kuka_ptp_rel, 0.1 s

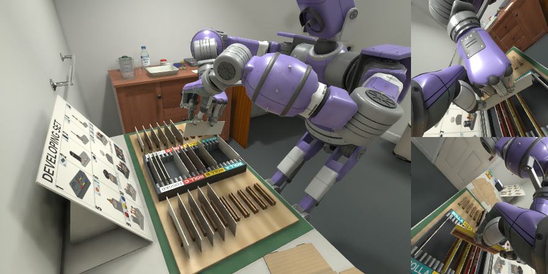R joints 130 35 -92 96 108 -54 -38, 538 -2 1030, 26 1 -97, -2 100 0, 0, tips 15 40 124, 17 51 125, 6 44 64, -10 41 57. L joints 117 29 -71 81 99 -63 -38, 601 2 1058, 25 -10 -96, -11 99 -13, 3, tips 15 -34 124, 16 -60 126, 6 -44 67, -10 -41 61. Torso joints 393. Base. Camera 824 536 1348, -38 -76 -52, -90 44 0

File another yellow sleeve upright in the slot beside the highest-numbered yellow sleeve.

R: PTP_REL {A1 -0.09, A2 0.09, A3 -0.25, A4 0.16, A5 -0.41, A6 0.55, A7 0.88}
L: PTP_REL {A1 0.52, A2 1.37, A3 -0.60, A4 1.53, A5 -0.78, A6 0.52, A7 3.16}
L: GRIP(2.7)
L: SET_middle({middle_x 0.1, middle_y -0.5, middle_z 2.7})
L: SET_ring({ring_x 0.0, ring_y 0.3, ring_z 1.0})
SET_torso({t1 1.1})
